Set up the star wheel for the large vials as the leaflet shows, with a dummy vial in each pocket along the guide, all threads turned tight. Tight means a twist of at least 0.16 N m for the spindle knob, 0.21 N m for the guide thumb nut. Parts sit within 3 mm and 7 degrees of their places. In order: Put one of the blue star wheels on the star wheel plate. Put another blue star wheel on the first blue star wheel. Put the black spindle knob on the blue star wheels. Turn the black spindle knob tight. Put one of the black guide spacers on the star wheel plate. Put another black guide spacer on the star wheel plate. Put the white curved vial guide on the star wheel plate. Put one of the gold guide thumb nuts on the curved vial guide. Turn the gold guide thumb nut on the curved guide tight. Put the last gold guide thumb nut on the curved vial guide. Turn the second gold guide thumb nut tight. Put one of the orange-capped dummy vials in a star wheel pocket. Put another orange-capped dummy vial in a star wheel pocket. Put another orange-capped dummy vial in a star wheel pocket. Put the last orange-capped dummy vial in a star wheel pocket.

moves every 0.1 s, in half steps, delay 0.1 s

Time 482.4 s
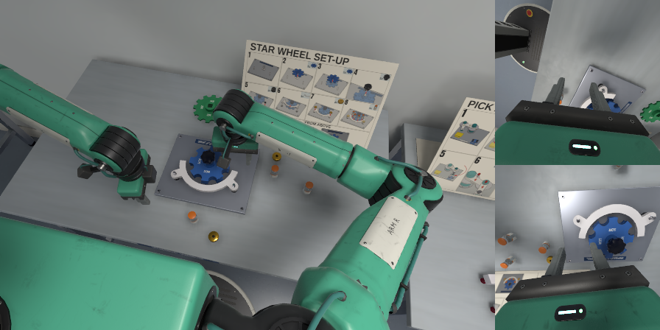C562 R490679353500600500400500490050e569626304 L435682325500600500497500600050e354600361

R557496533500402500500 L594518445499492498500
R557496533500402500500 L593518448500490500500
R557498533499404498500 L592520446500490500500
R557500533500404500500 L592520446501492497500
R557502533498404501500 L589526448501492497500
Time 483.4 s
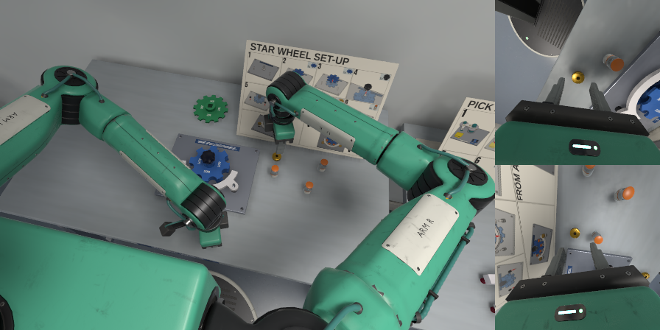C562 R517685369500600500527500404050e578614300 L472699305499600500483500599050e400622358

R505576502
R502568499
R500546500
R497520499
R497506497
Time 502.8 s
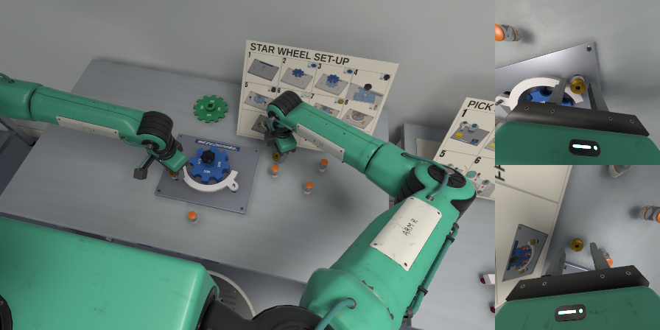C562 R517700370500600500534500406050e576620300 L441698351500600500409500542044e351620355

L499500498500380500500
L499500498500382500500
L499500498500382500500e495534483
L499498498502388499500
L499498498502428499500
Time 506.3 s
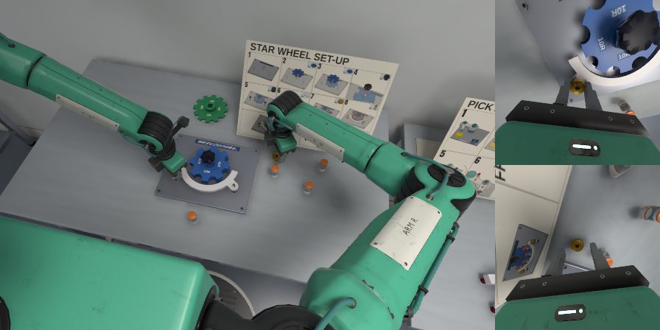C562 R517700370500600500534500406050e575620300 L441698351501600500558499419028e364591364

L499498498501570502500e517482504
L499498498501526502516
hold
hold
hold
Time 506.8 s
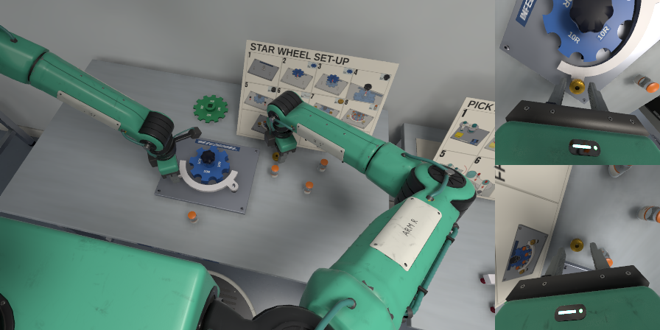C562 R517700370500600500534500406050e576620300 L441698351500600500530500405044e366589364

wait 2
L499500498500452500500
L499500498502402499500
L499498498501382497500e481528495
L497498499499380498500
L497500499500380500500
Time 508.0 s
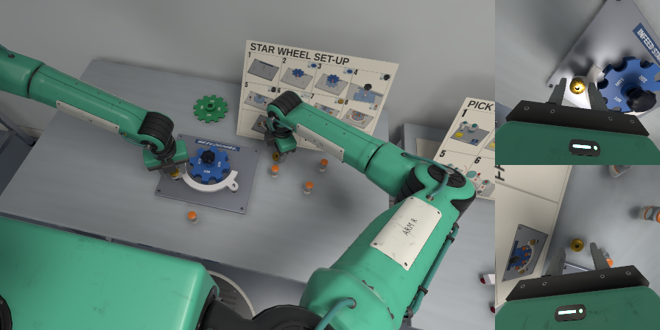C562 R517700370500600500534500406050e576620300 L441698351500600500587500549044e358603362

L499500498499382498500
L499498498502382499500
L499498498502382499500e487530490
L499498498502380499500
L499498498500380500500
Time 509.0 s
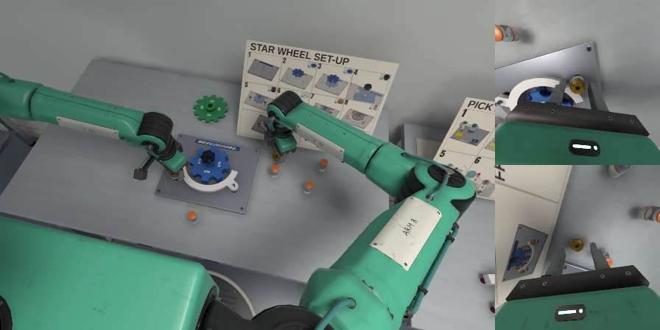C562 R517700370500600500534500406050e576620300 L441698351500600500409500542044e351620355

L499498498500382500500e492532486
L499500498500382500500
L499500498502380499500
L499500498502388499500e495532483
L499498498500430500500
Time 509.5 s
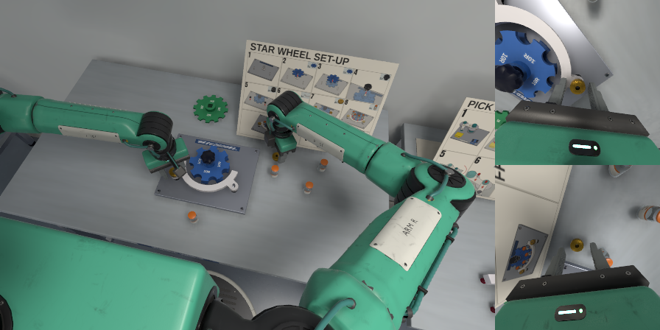C562 R517700370500600500534500406050e576620300 L441698351500600500421500438044e349629350

L499498498500474500460
L499498498500496500460
L499498498500500500462
hold
hold
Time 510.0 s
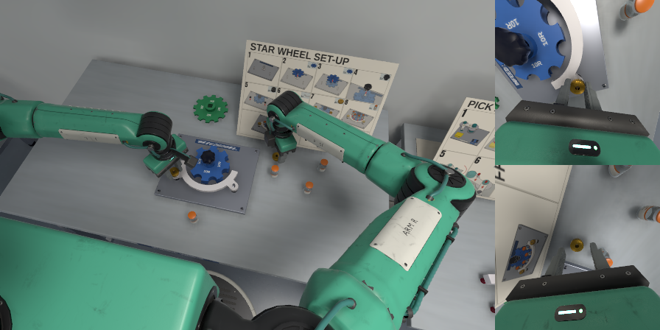C562 R517700370500600500534500406050e575620300 L441698351500600500436500423027e349630350

hold
L499498498500550500500
L500498500500598500500
L500498500500618500500e508462520
L500498500500620500500
L500498500500620500500
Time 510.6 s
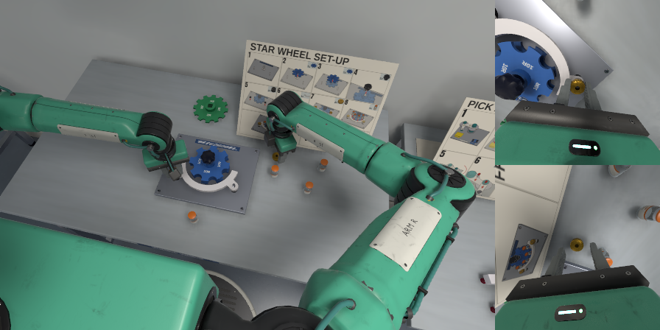C562 R517700370500600500534500406050e575620300 L441698351500600500400500491026e350623353

L500498500500620500500e512462519
L500498500500620500500
L502498499500620500500
L502498499500618500500
L502498499500618500500e517466515
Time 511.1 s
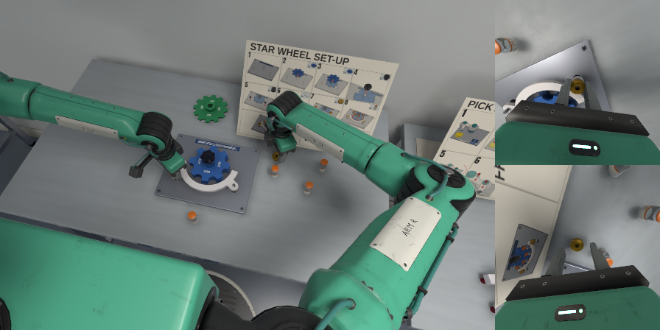C562 R517700370500600500534500406050e575620300 L440698351500600500447500585026e352615357

L501498497501620502500
L501498497501620502500
L501498497500620500500e519462514
L501498497500620500500
L501498497500620500500
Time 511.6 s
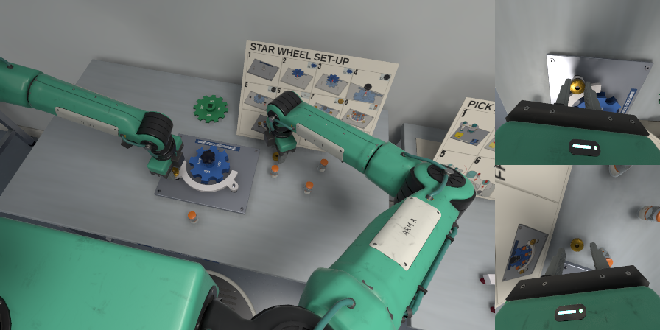C562 R517700370500600500534500406050e575620300 L440698351500600500551500586026e356605361

L501498497500620500500
L501498497500620500500e524468510
L501498497500620500500
L501500497501620502500
L498500496501618502500
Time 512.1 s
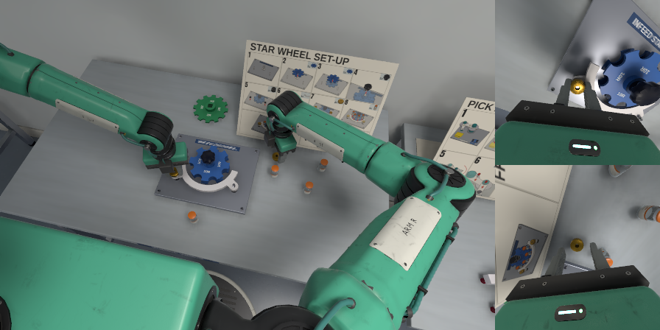C562 R517700370500600500534500406050e576620300 L441698351500600500600500493026e361597363

L498500496500618500500e525468507
L498500496501620502500
L499500498501620502500
L499498498501612502500
L499498498501570502500
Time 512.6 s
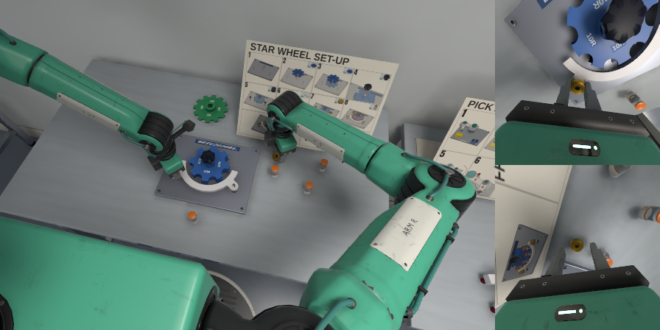C562 R517700370500600500534500406050e576620300 L441698351501600500541500409026e366589364

L499498498501526502518
hold
hold
hold
hold
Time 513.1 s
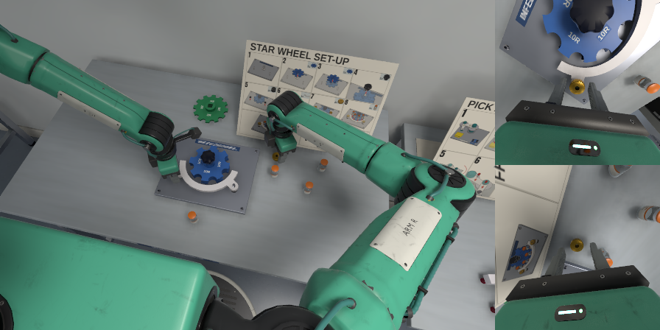C562 R517700370500600500534500406050e576620300 L441698351500600500530500405044e367588364

hold
L497500499500452500500
L499500498500402500500
L499498498501382497500e481530495
L497498499502382499500
L498500496500380500500
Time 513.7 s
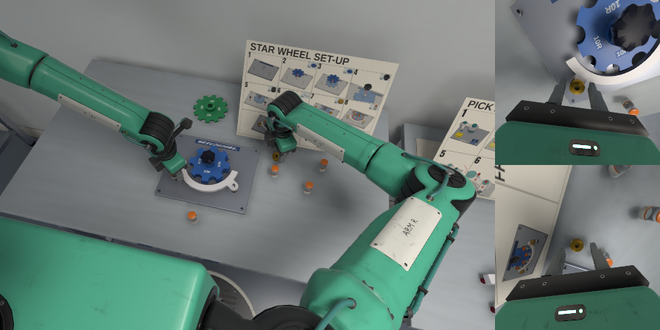C562 R517700370500600500534500406050e576620300 L441698351500600500583500444044e363594364

L498500496499380498500e484530494
L499498498501380497500
L499498498502380499500
L499500498500382500500
L499498498500382500500e486528493
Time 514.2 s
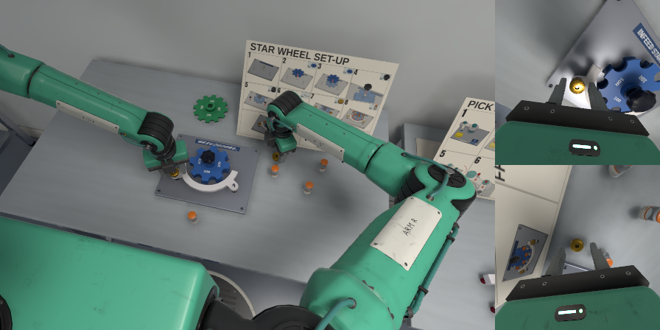C562 R517700370500600500534500406050e575620300 L441698351500600500587500549044e358602362

L499498498502380499500
L499500498502380499500
L499500498501382497500
L499498498501380497500e486532488
L499498498500380500500
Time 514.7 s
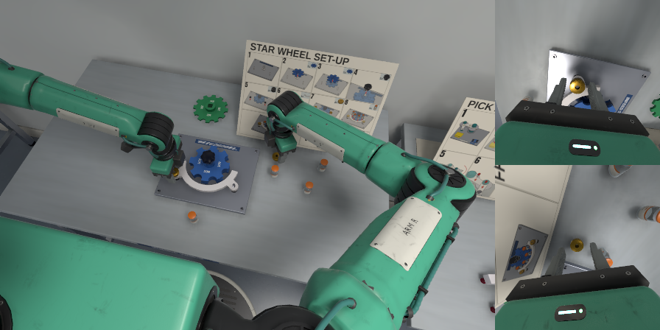C562 R517700370500600500534500406050e576620300 L441698351500600500496500600044e354611359

L499498498500382500500
L499500498500382500500
L499500498502380499500e493530488
L499498498502380499500
L499498498500380500500
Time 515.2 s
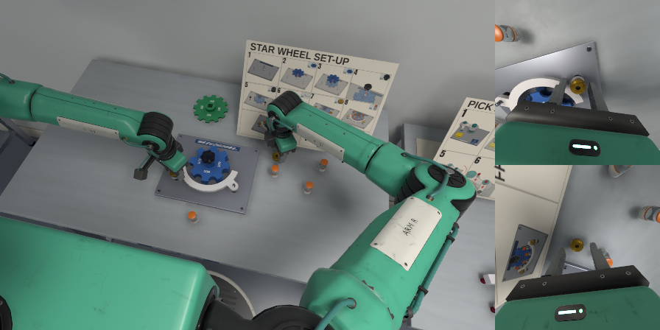C562 R517700370500600500534500406050e575620300 L441698351500600500409500542044e351619355

L499500498500382500500
L499500498502382499500e496534484
L499498498502380499500
L499498498500388500500
L499498498500430500500
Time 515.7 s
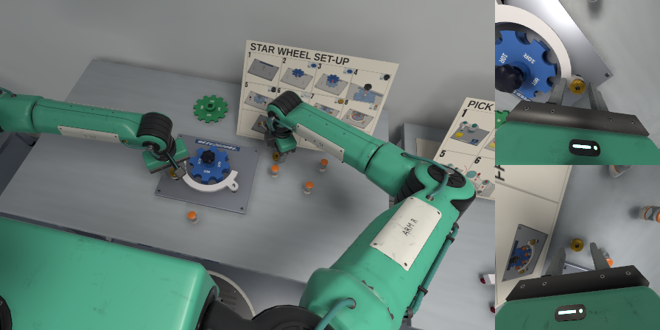C562 R517700370500600500534500406050e576620300 L441698351500600500421500438044e349629350

L499500498500474500460
L499498498500496500460
L499500498500500500460
hold
hold
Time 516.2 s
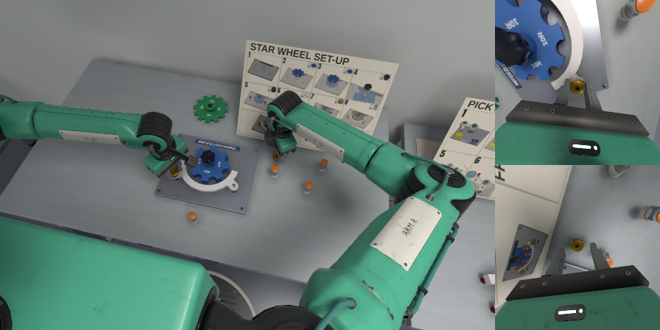C562 R517700370500600500534500406050e575620300 L441698351500600500436500423027e349631350

hold
R497514499 L500498500500550500500e505478513
R498530501 L500498500500600500500
R500536500 L500498500500618500500
R500528500 L500498500500618500500e508464518
R499518498 L500498500500620500500
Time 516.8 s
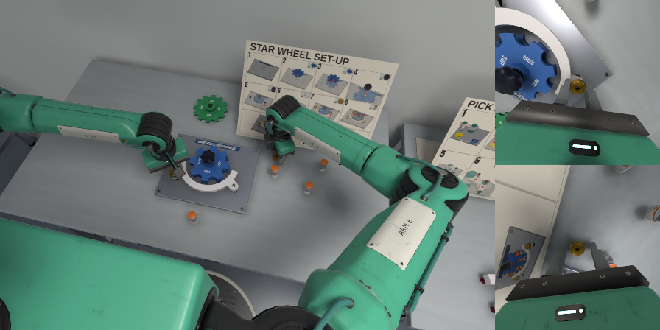C562 R517706370500600500534500406050e574623301 L441698351500600500402500480027e350623353

R499510498 L500498500500620500500
L500498500502620499500e511462517
L502498499500620500500
L502498499500620500500
L502498499500620500500
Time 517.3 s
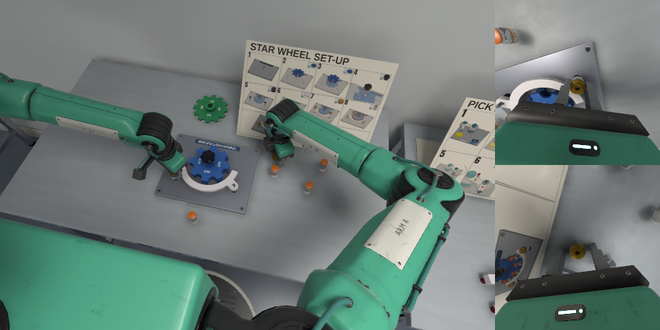C562 R517707370500600500534500406050e573623301 L440698351500600500438500578027e353614358

L502498499500620500500e515462515
L501498497500620500500
L501498497500620500500
L501498497500620500500
L501498497500620500500e520466511
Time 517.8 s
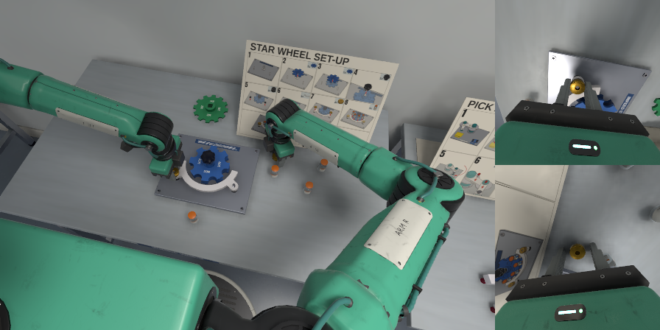C562 R517707370500600500534500406050e573624301 L440698351500600500542500591027e356606361

L501498497500620500500
L501498497500620500500
L501498497500620500500
L499498498501618502500e523470508
L499498498501618502500
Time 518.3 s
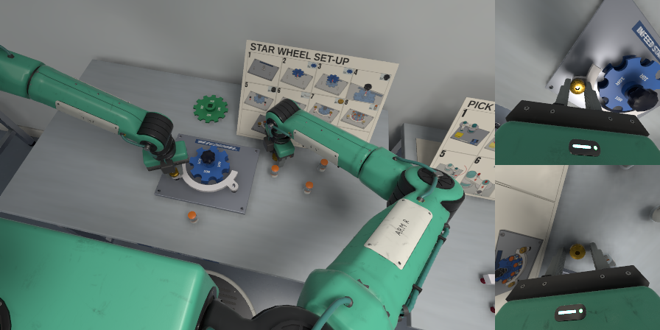C562 R517707370500600500534500406050e573623301 L441698351501600500600499504027e361597363

L499498498501620502500
L499498498499620503500e525468507
L499498498501620502500
L499498498501614502500
L499498498501574502500
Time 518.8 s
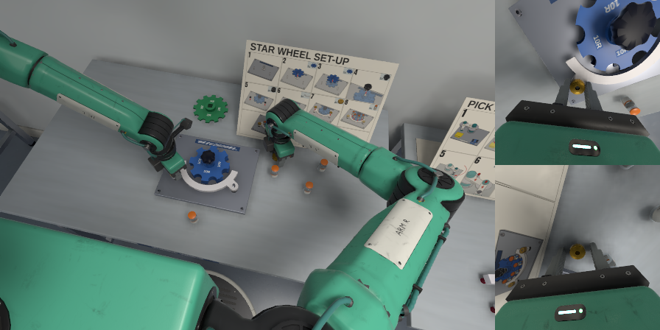C562 R517707370500600500534500406050e573623301 L441698351501600500551500414029e366590364

hold
L499498498500506500500
hold
hold
hold
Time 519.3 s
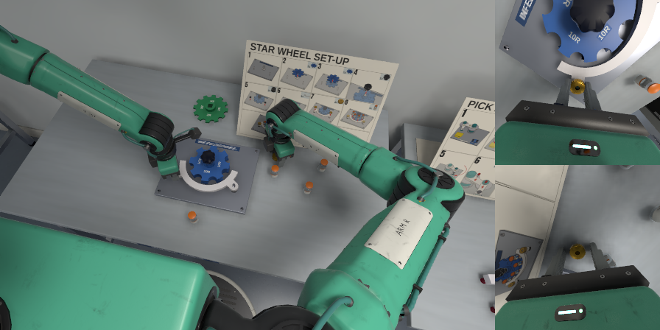C562 R517707370500600500534500406050e573623301 L441698351500600500530500405026e367589364

hold
R499502498500498500460
R499502498500498500460
R501502497499500498460
R499502498502500499472
R500502500502500499500
hold
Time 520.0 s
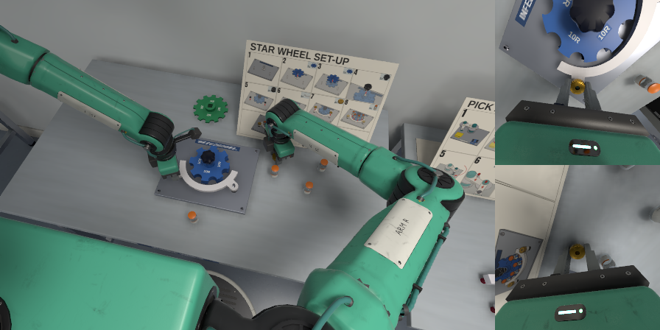C562 R517707370500600500535500406028e574623301 L441698351500600500530500405026e367589364

hold
hold
L499498498500512500500
L499498498500522500500
L499498498500520500500
L499498498500512500500
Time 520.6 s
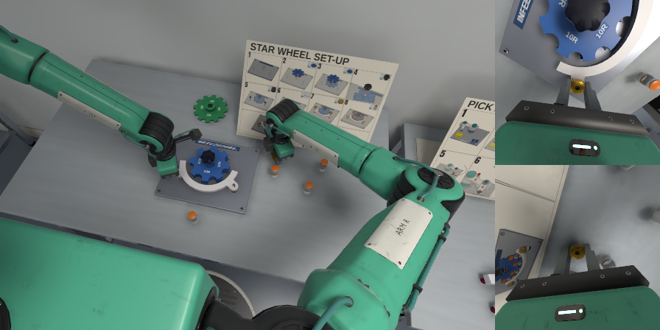C562 R517707370500600500535500406028e573623301 L441698351500600500522500402026e367588364

hold
hold
hold
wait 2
L499498498500504500516
hold
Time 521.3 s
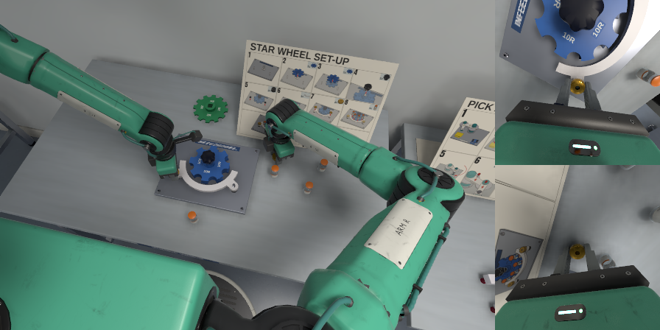C562 R517707370500600500535500406028e573623301 L441698351500600500520500402026e367588365

hold
hold
hold
hold
R499474498e497502503 L499470498e500476500
R498446496500498500500e510474504 L499438498
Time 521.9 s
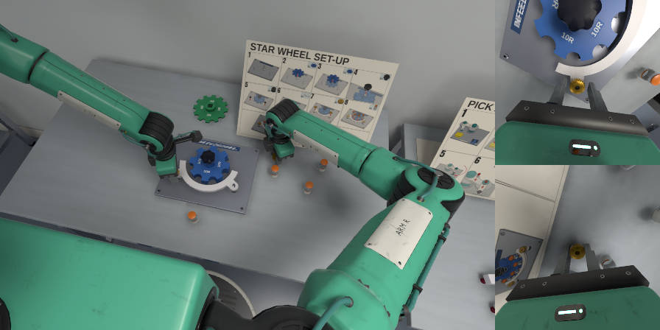C562 R517707370500600500535500406028e574623300 L440698351500600500518500402042e367586364

R492428492500482500500 L498410496
R484426483500462500500 L495402493500494500500
R469442472500438500500 L492420490500464500500
R459462463497422499500 L487448484500432500503e477472492
R446480453497414499500 L482466477500414500500e480484493
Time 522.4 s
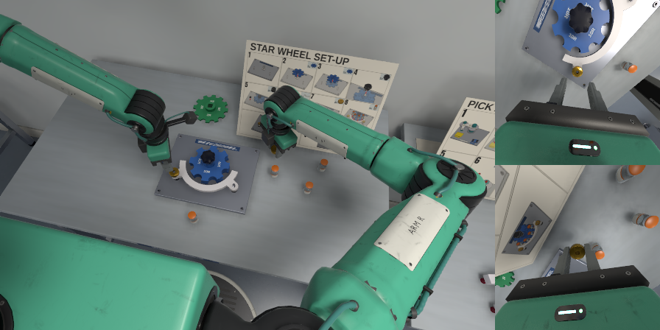C562 R513691366500600501565500424028e577614301 L440677350500600500535500406042e360573362

R436488446498412501500 L478472472500410500500e475490493
R432494442500412500500 L471480467500410500500e473500492
R432498442500414500500 L466486460500410500500e468504492
R435500443498414501500 L464492454500408500500e462512492
R437498444498414501500 L460496452500408500500e464512491
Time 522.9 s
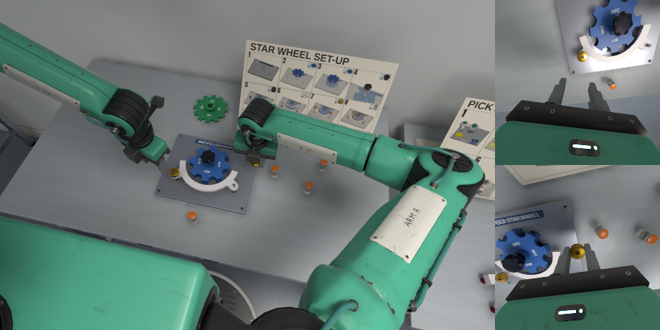C562 R496689352500600501600500494028e574613305 L433671341500600500593500462045e352573360

R442500449499422498500 L460500452500408500500
R452504457499434498500 L463500453500410500500
R468512470498454501500 L464502456500418500500
R484516483498474501500 L469506463502428499500
R494510492500490500500 L481512475502448499500e482524494
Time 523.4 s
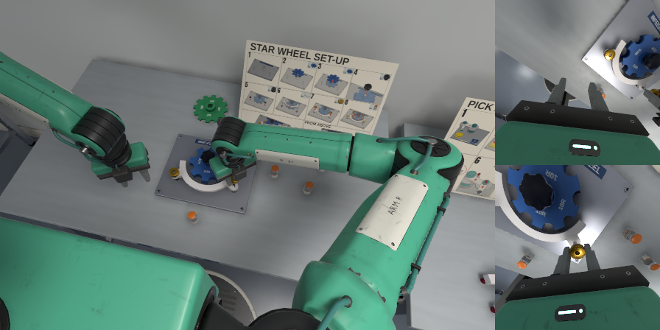C562 R484691341500600500586500551028e569613310 L423671330500600500592500540045e343579357

R499502498 L492516486500470500500e496516500
L497512493
L500504496500498500500
hold
hold
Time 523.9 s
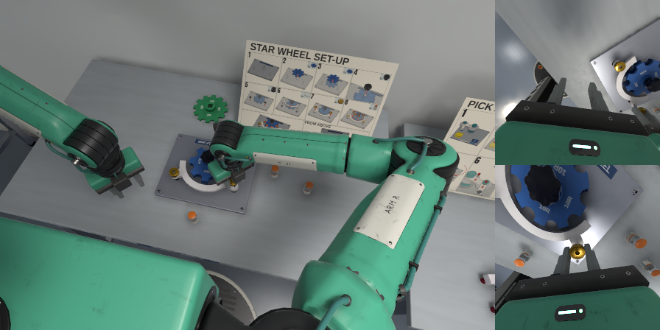C562 R484692341500600500585500553028e569613310 L421674327500600500582500557045e342581357

L499498498
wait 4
R501500497
hold
hold
R501498497
hold
hold
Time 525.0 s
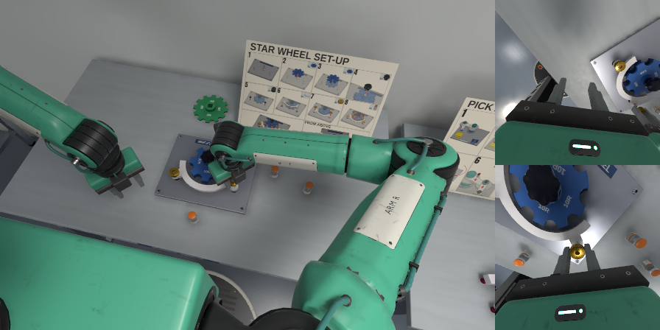C562 R484693341500600500585500552028e569613310 L421674327500600500582500557045e342581357

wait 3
R501506497
R501514497
R501516497
R499512498
R499510498
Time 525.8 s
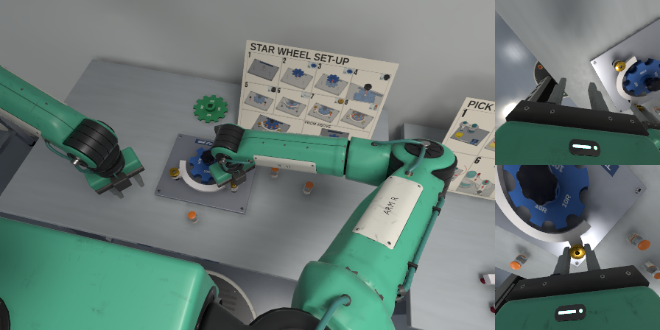C562 R484696341500600500585500553028e569615310 L421674327500600500582500557045e342581357

R499510498
R499506498
R501504497
hold
R501504497
hold
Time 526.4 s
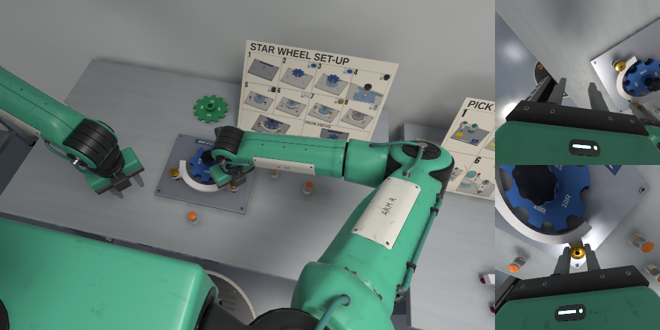C562 R484697341500600500585500553028e568616310 L421674327500600500582500557045e342581357

hold
R501502497500548500500
R499500498500596500500
R499500498503618501500
R500500500503620501500
R500500500502618499500
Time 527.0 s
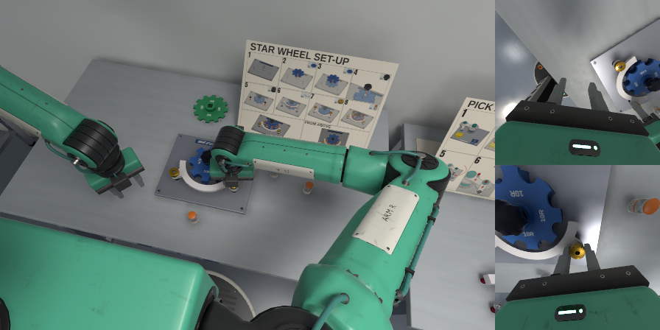C562 R484697341500600500598500478028e569622306 L421674327500600500582500557045e342581357

R500500500502618499500
R500500500503620501500
R500500500503618501500
R500500500502618499500
R500500500502618499500
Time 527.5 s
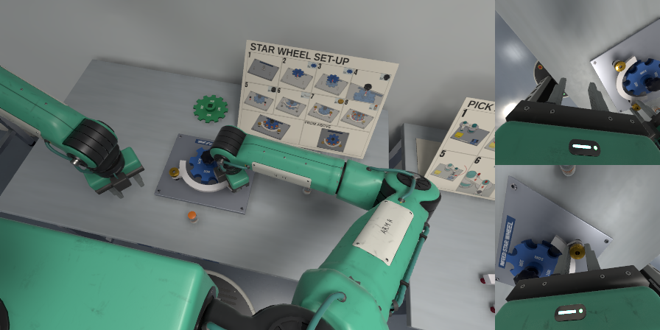C562 R484697341500600499526499404028e568632301 L421674327500600500582500557045e342581357

R500500500503618501500
R500500500503618501500
R500500500503618501500
R500500500502618499500
R500500500504618498500
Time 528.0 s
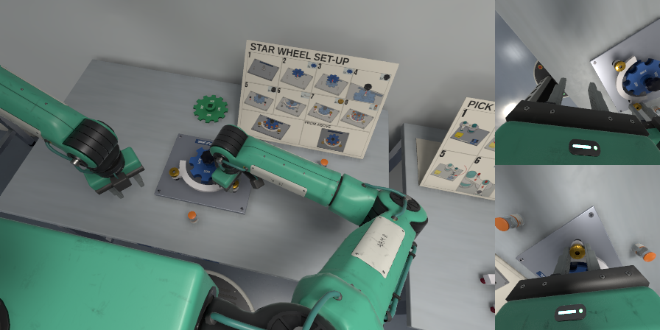C562 R484697341500600499427499432028e565643295 L421674327500600500582500557045e342581357

R500500500504618498500
R500500500504618498500
R500500500502618499500
R500500500502618499500
R500500500502618499500e482530482
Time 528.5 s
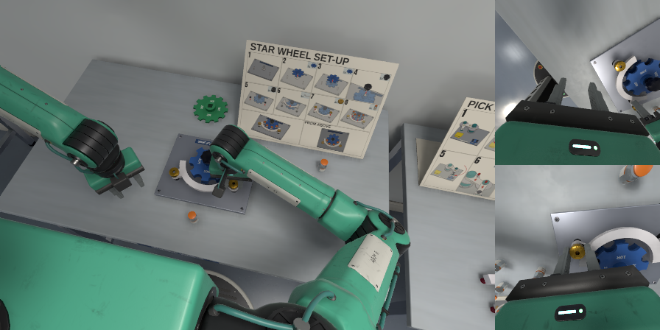C562 R484697341500600499406500533028e560654288 L421674327500600500582500557045e342581357

R500500500504618498500e493510494
R500500500504618498500e497504499
R500500500503618501500e501500502
R500500500503610501500
R500500500502568499500e491512493
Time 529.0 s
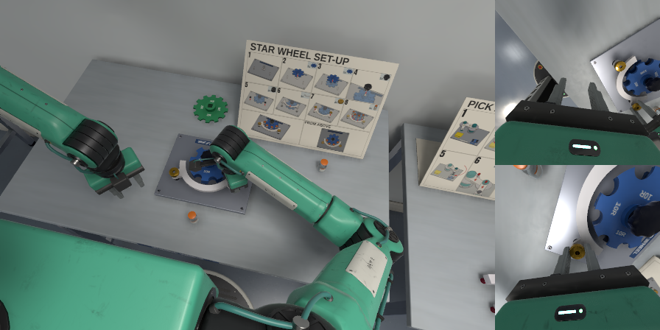C562 R484697341500600499483501599028e558657286 L421674327500600500582500557045e342581357

R500500500502526499516
hold
hold
hold
hold
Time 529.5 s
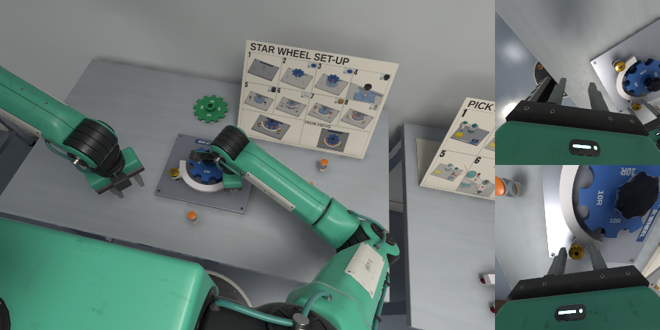C562 R484698342501600500495500600044e558657286 L421674327500600500582500557045e342581357

hold
hold
R499500498500450500500
R498498496498402501500
R498496496498382501500
R498498496498380501500
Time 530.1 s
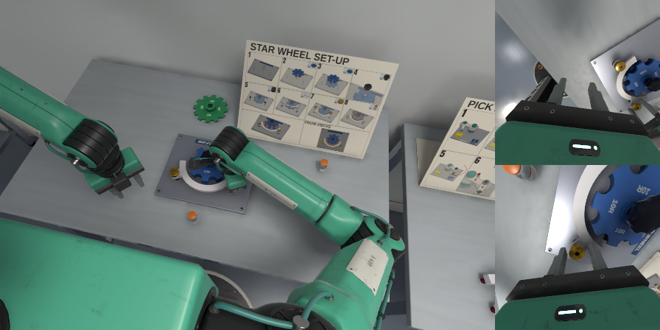C562 R484698341500600500451500587044e561651290 L421674327500600500582500557045e342581357

R501498497500380500500
R501498497500380500500
R499498498498380501500
R499496498498382501500
R502496499498380501500
